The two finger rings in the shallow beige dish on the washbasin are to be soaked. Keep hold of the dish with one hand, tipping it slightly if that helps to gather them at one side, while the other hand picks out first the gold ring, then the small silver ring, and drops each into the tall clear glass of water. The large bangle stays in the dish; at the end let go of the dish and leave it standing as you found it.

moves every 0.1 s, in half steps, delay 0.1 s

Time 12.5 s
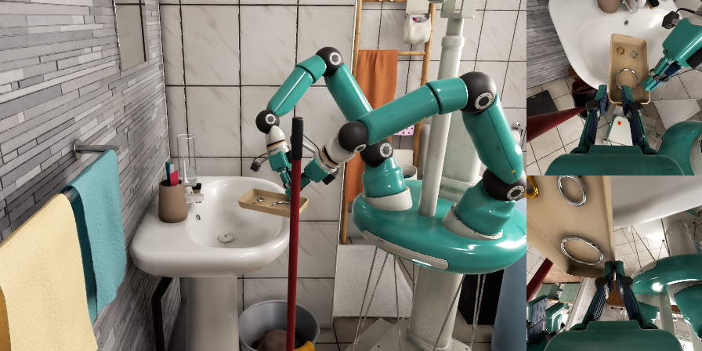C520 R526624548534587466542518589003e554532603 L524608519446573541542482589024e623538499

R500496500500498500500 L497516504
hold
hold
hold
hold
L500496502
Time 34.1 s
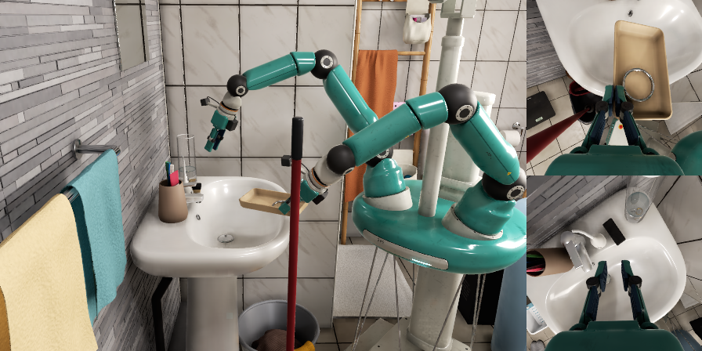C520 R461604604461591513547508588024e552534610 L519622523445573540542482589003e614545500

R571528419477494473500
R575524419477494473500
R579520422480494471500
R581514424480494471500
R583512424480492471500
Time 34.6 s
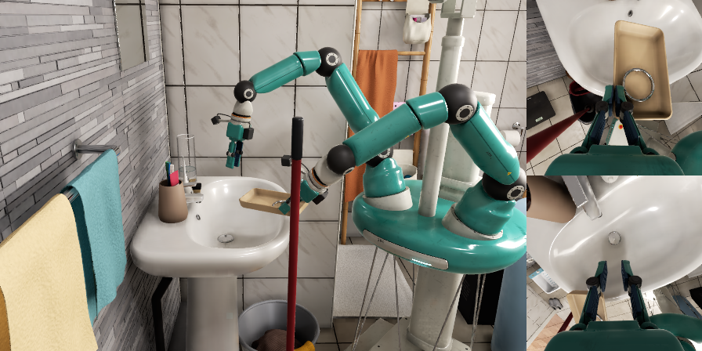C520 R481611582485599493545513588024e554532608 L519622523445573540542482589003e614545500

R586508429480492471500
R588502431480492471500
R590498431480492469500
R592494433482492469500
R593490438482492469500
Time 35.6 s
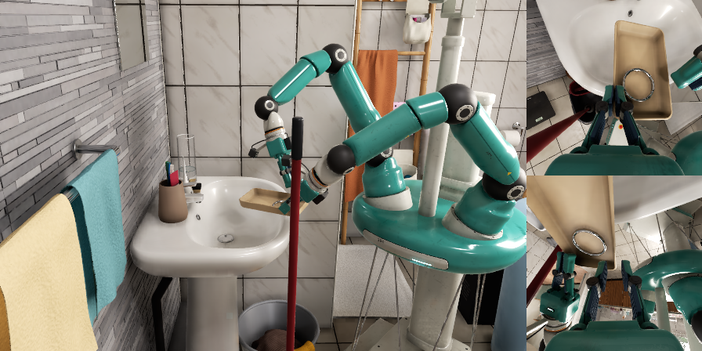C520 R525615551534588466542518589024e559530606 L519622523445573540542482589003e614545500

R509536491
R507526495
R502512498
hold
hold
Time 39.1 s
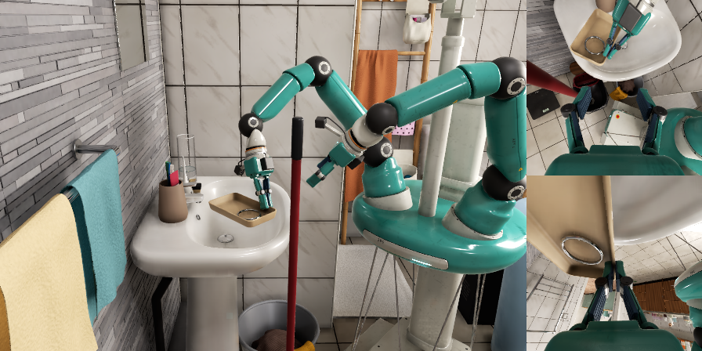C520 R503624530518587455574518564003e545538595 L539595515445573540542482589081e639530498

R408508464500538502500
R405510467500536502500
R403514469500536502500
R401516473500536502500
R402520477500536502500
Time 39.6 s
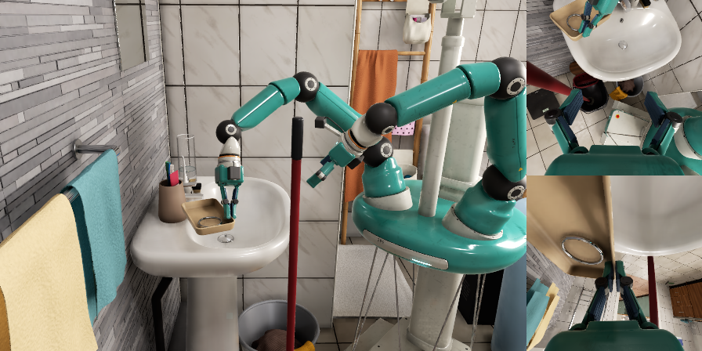C520 R478628521502587451592518536003e534549586 L538595515445573540542482589096e638530498

R404522479500536502500
R412524482502532502500
R421524488502528502500
R437524492500522502500
R450524495500516502500
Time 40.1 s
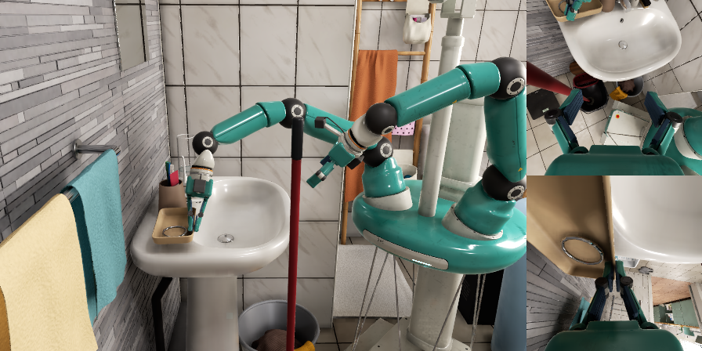C520 R454635515488588454598518508003e524567576 L538595515445573540542482589096e638530498

R466524501500510500500
R481522506
R491518507
R495514505
R497508504
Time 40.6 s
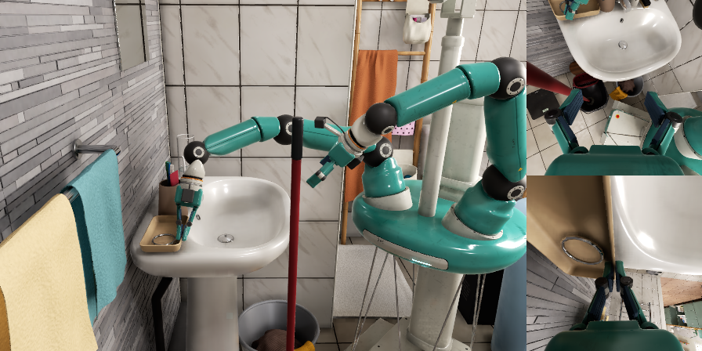C520 R447642516485588454598517502003e521580572 L538595515445573540542482589096e638530498

R498502502
R500498502
hold
hold
R500498502500500502522
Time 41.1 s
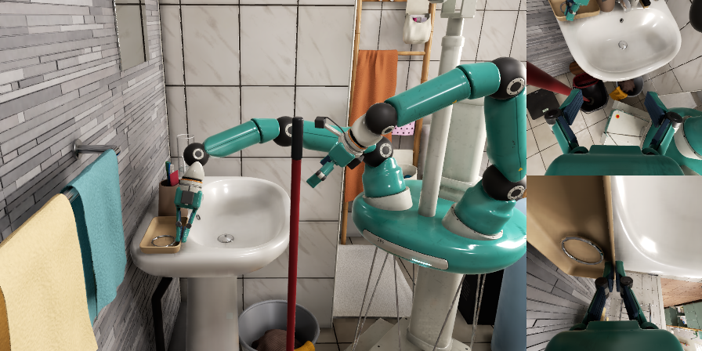C520 R447643516485588455598518502003e520581572 L538595515445573541542482589096e638530498

hold
hold
hold
hold
hold
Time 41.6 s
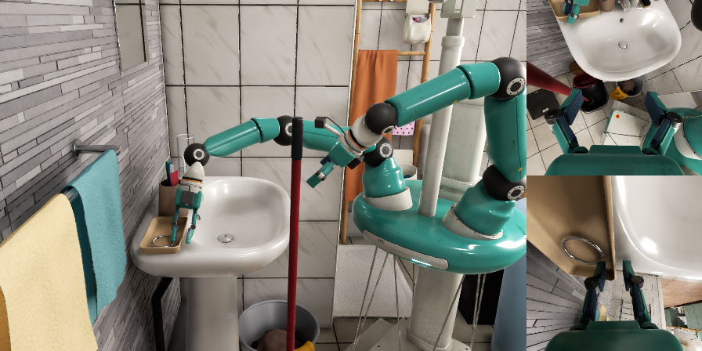C520 R447643516484588455598518502028e520580572 L538595515445573541542482589096e638530498

R502486502
R503466508
R508444515
R513426522
R520416529
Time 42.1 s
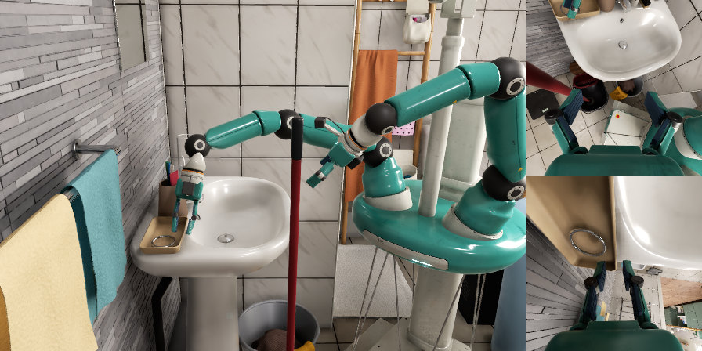C520 R448635518484588455598519502028e521576574 L538595515445573541542482589096e638530498

R530418534
R534428535500500498540
R532442532500500498540
R529456526500500500540
R522468519500500500540
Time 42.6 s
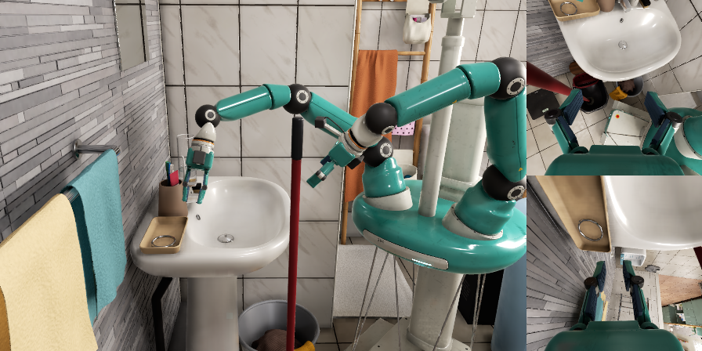C520 R455616527484588455598518501032e528558583 L538595515445573541542482589096e638530498

R515480512500500498540
R507490505500500498540
R502496502500500500534
hold
hold
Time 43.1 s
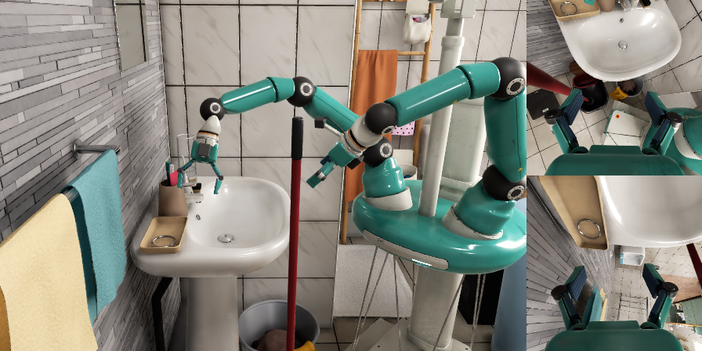C520 R458613529484588455598518501095e531553586 L538595515445573541542482589096e638530498

hold
hold
hold
hold
hold
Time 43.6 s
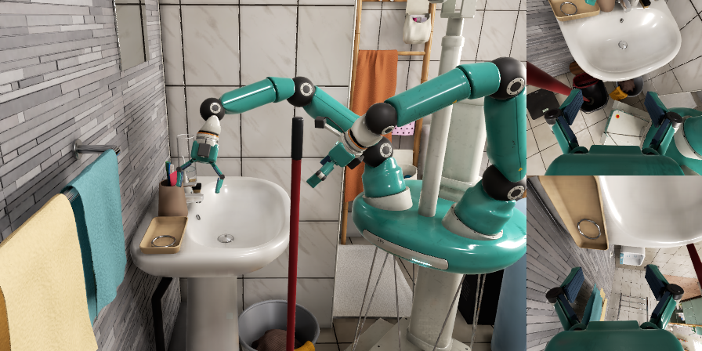C520 R458613529484588455598518501096e531553586 L538595515445573541542482589096e638530498

hold
hold
hold
hold
hold
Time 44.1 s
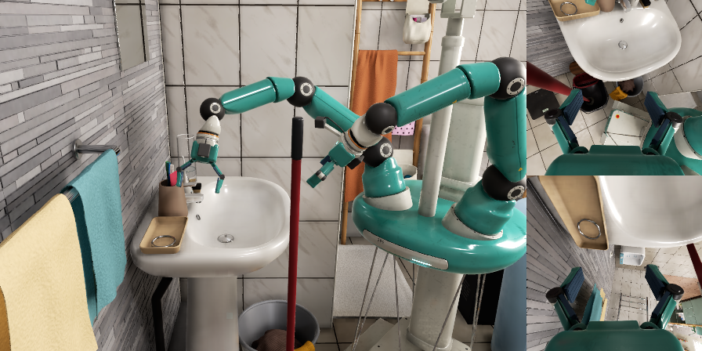C520 R458613529484588455598518501096e531553586 L538595515445573541542482589096e638530498

hold
hold
hold
hold
hold
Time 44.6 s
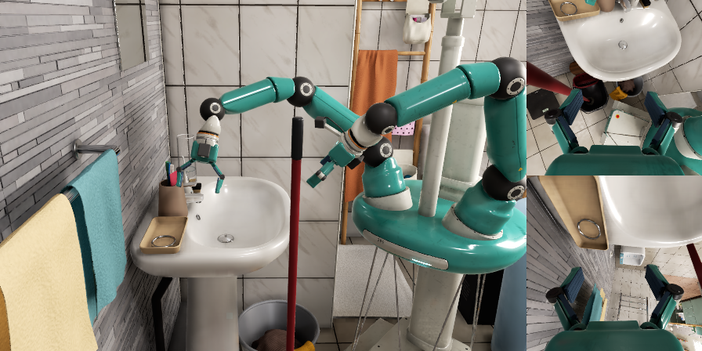C520 R458613529484588455598518501096e531553586 L538595515445573541542482589096e638530498

done
